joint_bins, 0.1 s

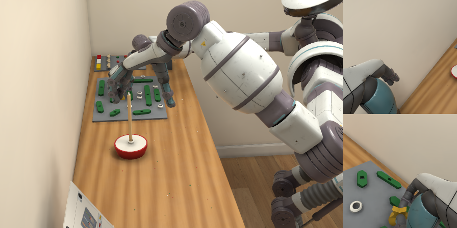R joints 103 31 -68 77 63 -61 15, 935 -85 42, 1 0 -100, 87 49 1, 2, tips 24 40 133, 28 70 136, 9 55 80. L joints 53 90 18 98 90 -91 8, 575 643 422, 0 0 -100, -100 0 0, 119, tips 21 14 152, 30 -130 154, 6 -130 154. Torso joints 363. Base. Camera 276 1542 904, 21 -85 -49, -97 -25 1

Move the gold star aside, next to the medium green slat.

128 128 128 128 128 128 128 11 128 126 128 127 130 128 128 128 128 128 128 128 128 128 128 128 255 128 128 128 128 128 128 128 128 128 128 128 128 128
